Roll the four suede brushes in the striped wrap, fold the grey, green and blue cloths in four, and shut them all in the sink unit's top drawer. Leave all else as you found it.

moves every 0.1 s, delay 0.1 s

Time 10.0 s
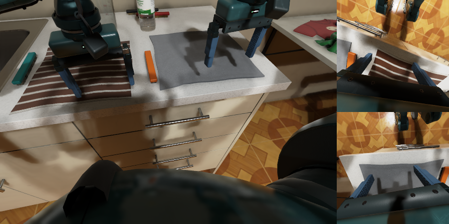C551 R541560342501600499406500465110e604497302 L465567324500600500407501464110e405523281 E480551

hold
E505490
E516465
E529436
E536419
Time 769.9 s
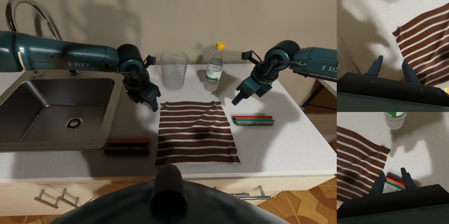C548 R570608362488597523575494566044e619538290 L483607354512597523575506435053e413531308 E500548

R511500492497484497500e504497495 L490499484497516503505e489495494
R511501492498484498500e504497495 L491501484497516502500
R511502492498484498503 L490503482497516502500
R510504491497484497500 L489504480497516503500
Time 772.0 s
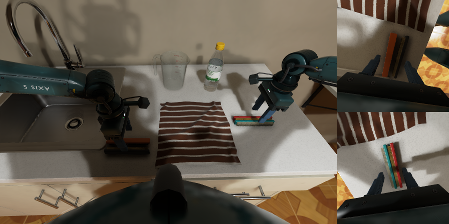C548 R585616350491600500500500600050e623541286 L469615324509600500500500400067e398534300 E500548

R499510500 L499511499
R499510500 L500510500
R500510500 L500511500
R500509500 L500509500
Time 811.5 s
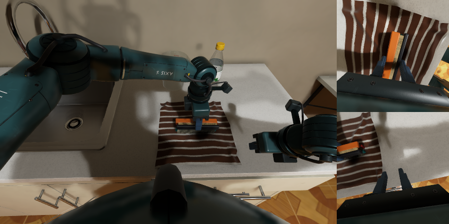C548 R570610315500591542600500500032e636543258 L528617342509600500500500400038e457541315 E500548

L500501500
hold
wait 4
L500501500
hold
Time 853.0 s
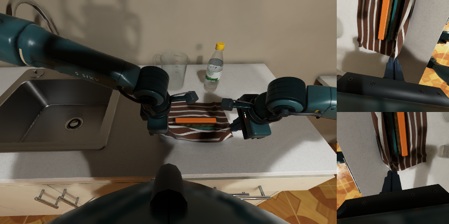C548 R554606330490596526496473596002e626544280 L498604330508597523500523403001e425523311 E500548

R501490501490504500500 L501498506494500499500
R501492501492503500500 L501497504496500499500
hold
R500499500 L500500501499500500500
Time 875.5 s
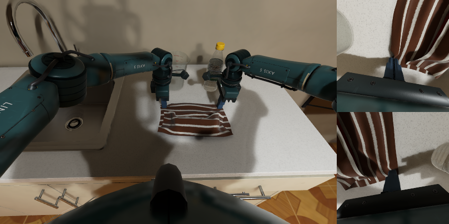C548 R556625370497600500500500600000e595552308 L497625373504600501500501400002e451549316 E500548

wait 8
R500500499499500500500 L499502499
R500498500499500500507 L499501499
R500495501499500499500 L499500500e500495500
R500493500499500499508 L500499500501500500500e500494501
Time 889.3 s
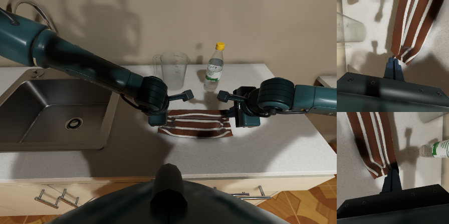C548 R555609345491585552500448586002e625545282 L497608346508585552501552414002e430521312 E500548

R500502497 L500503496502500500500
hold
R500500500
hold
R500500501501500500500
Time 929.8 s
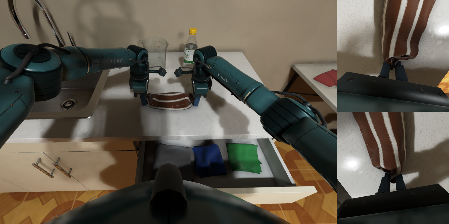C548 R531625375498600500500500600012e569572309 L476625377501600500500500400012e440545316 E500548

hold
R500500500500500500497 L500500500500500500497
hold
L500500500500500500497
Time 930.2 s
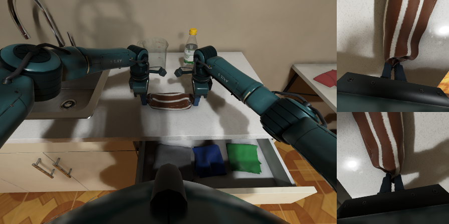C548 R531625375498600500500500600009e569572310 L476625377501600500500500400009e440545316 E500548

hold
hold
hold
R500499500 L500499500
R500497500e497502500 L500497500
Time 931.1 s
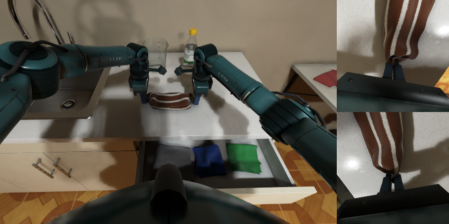C548 R531622375498600500500500600009e569572309 L476622377501600500500500400005e440544316 E500548

R500492500 L501492499
R500492500 L500492499
R500491500 L500491500
R501489499 L500490499
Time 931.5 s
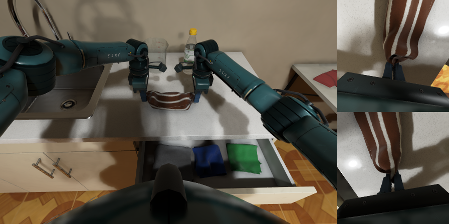C548 R531619375498600500500500600008e569570310 L476619377501600500500500400005e439541316 E500548

R501488499 L501489499
R501489499499500500500 L501488499
R501489498 L501488498
R501490498 L501490498
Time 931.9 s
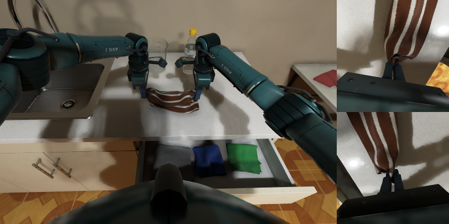C548 R531614374498600500500500600008e570569310 L477614376501600500500500400005e437538315 E500548

R501492499 L501491499
R500494499 L501493500e501494500
R500496500 L500497500e502494500
R500499500500500500497 Le500499500
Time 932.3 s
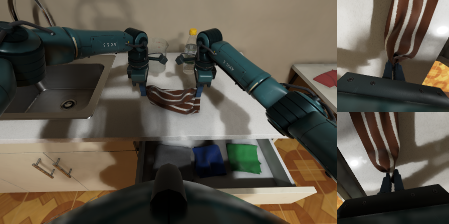C548 R532611374498600500500500600008e571568311 L477611376501600500500500400005e437535315 E500548

R500500500
hold
hold
hold
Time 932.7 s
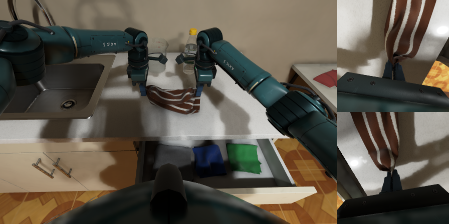C548 R532611374498600500500500600003e571568311 L477611376501600500500500400005e437536315 E500548

hold
R500503500 L500503500
R500505500 L500506500
R500507501 L499509501
R500508501 L499511501
R500509501 L499512501
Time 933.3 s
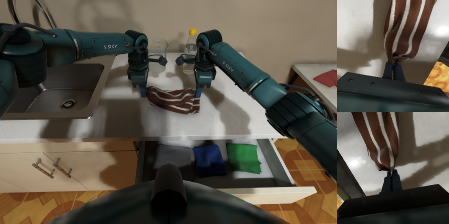C548 R532613374498600500500500600003e570568310 L476614376502600500500500400005e438538316 E500548

R500510502 L499512501
R500509501 L499511500
R500508500 L499509501
R501507501 L500508501
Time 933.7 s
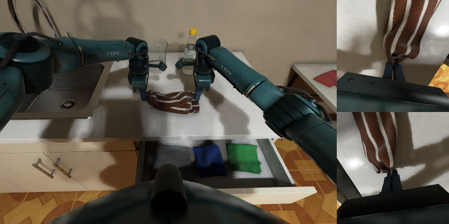C548 R532617375498600500500500600003e570570310 L476619377501600500500500400005e439541316 E500548

R501507501 L500508500
R500506500 L499508501
R500506500 L500507501
R501505500 L501505500
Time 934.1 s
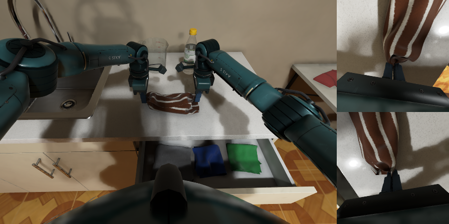C548 R532621375498600500500500600003e569570310 L476623377501600500500500400005e440544316 E500548

R501504500 L500504500
L500503500
hold
hold
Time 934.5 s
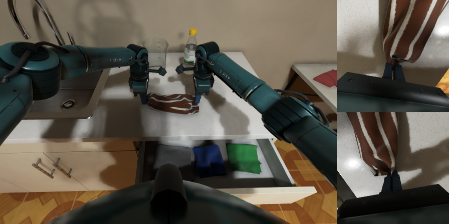C548 R532622375498600500500500600003e569571310 L476624377501600500500500400005e440544316 E500548

hold
hold
R500498499501500500500
R500496498502500500500
R501495497503500500500
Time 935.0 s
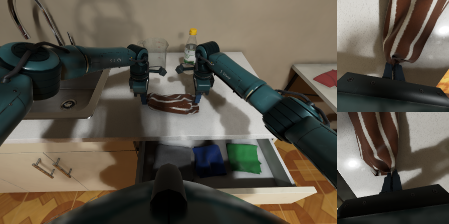C548 R532620375498600502500498600003e571571309 L476624377501600500500500400005e440544316 E500548

R500495497504500500500
R500495496504500500500
R500496496504500500500
R501498495505500500500
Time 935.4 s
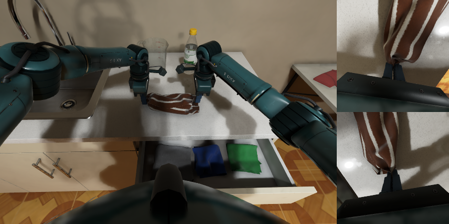C548 R532618373498600508500492600003e575573307 L476624377501600500500500400005e440544316 E500548

R501500493506500500500
R501502492507500500500
R500502493507500500500e511512490
R500501494505500500500
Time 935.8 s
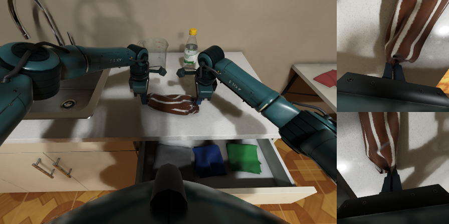C548 R532619370498598519500481598003e581578304 L476624377501600500500500400005e440544316 E500548

R500500495503500500506
hold
R500501498500500500514
hold
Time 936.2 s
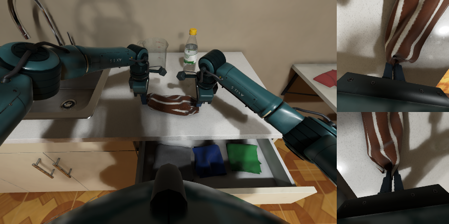C548 R533619368498598521500479598016e583579302 L476624377501600500500500400005e440544316 E500548

R500500499500500500516
R500499499
R500499499
hold
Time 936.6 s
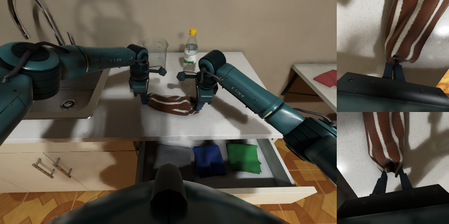C548 R533619368498598521500479598032e583579302 L476624377501600500500500400005e440544316 E500548

R500500500500500500510
R501499500499500500500
R503496500498500501511
R505493501498499502500
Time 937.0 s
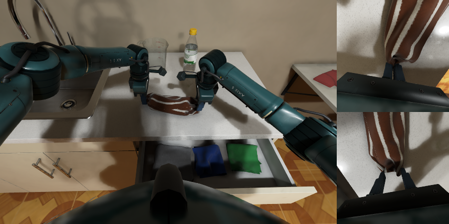C548 R533618368498598519500481598051e583579302 L476624377501600500500500400005e440544316 E500548

R506491501497499502512
R506491501495500502500
R506491501495500502514
R504492502496500501500
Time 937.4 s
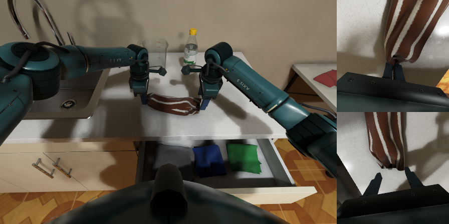C548 R536614368494599513500487599072e584576303 L476624377501600500500500400005e440544316 E500548

R503493502495500501516
R502493502495500501500
R502494502495500500511
R501495502496500500500
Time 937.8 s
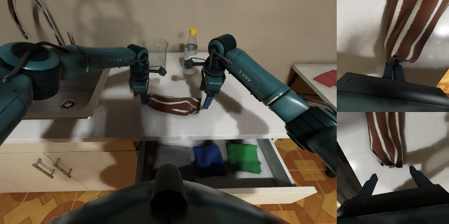C548 R537611369493600506500494600095e582573306 L476624377501600500500500400005e440544316 E500548

R501496502497500501500
R501498501
hold
hold
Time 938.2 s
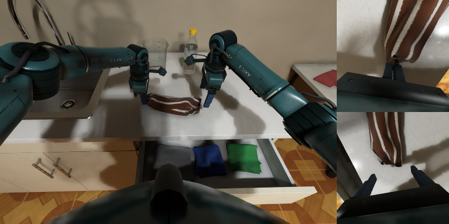C548 R537610370493600503500497600095e581572307 L476624377501600500500500400005e440544316 E500548

R498502500500503499503
R495506499499506499506
R492509499499508499500
R491509499499509498503
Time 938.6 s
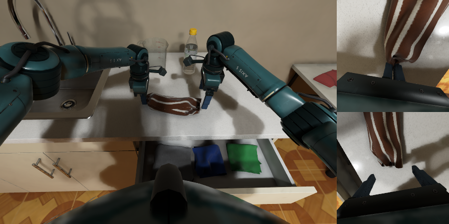C548 R535613370494600503510498600104e579573307 L476624377501600500500500400005e440544316 E500548

R491510498498510498500
R491511497498509498500
R494511498499507499500
R496510499499504500500
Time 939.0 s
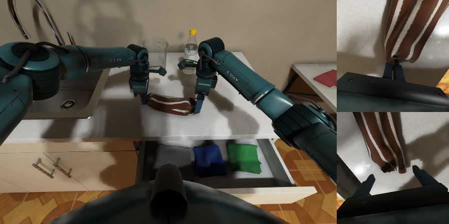C548 R531617369497600501522500598104e575574307 L476624377501600500500500400005e440544316 E500548

R498510500
R499510501
R500511500
R500511500
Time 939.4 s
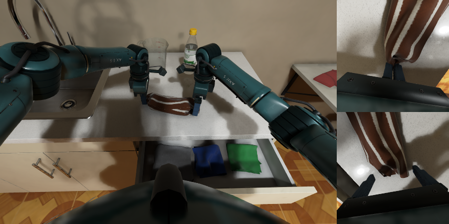C548 R531621369497600500522500598104e574575307 L476624377501600500500500400005e440544316 E500548

R500510500
R499508500
R500505500
R500503500500501499497
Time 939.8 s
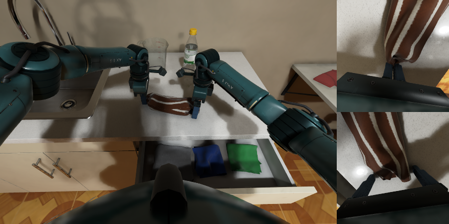C548 R531625369497600500522500598104e574577306 L476624377501600500500500400005e440544316 E500548

hold
R499500499500500500497
R499500498
R499500497500500500497
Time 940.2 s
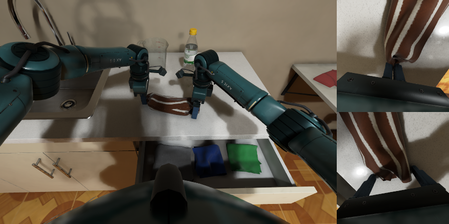C548 R530625368497600500523500597100e574577306 L476624377501600500500500400005e440544316 E500548

hold
R499500498500500500497e499504498
R499500498
R498500498500500500497
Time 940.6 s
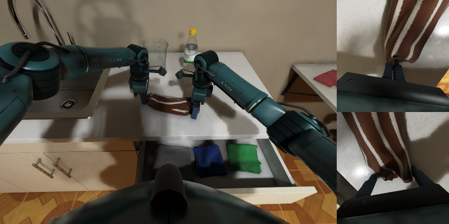C548 R530625367497600500523500597094e574578305 L476624377501600500500500400005e440544316 E500548

R499500498
R499500497500500500497
R499500498
R498500498500500500497
